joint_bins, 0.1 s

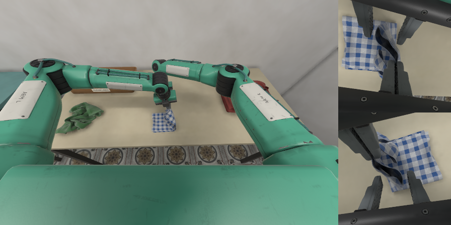R joints 82 0 -100 55 111 -101 -123, 585 27 945, -53 -11 -84, 1 99 -14, 42. L joints 87 24 -101 108 75 -69 91, 533 3 966, 15 -17 -97, 5 -98 18, 3. Torso joints 707. Base. Head 0 55. Camera 129 1 1486, 57 0 -82, 0 -100 0

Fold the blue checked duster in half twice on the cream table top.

128 127 128 127 128 127 127 97 128 128 128 128 128 128 128 0 128 128 128 128 128 128
